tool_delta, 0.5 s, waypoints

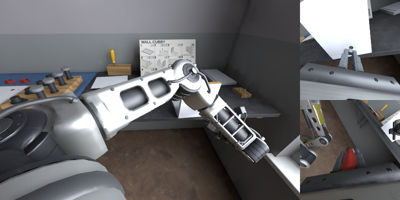R 306 456 -29, -64 38 67, 25 -72 64, 27. L 240 363 399, -25 24 94, 85 52 9, 12. Base. Head 46 35. Camera 1214, 0 58 82, 100 0 0

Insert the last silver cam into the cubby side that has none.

R500500500500500500490 L494504503501500502488 B500500500 E500500
